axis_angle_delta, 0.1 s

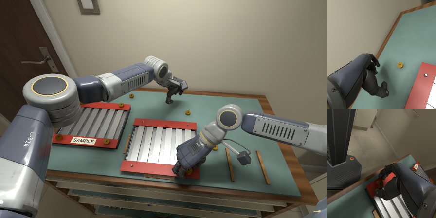R 331 -111 918, 0 0 -100, -35 94 0, 38, tips 15 20 125, 24 73 125, 7 73 125, -10 40 62, -21 39 56. L 647 -107 959, -1 0 -100, -71 70 1, 33, tips 16 -13 109, 15 -80 110, 6 -44 74, -10 -40 66, -21 -39 60. Base. Camera 115 -8 1455, 69 -5 -72, -8 -100 0

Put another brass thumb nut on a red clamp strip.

right position: 0.0 0.0 0.1; gripper: 3.7; thumb: 0.0 0.0 0.0; index: 0.0 0.0 0.0; middle: 0.0 0.0 0.0; ring: 0.0 0.0 0.2; little: 0.0 0.0 0.3
left position: 0.0 0.0 0.0; gripper: 3.4; thumb: 0.0 0.0 0.0; index: 0.0 0.0 0.0; middle: 0.0 0.0 0.0; ring: 0.0 0.0 0.0; little: 0.0 0.0 0.0
base: 0.0 0.0 0.0
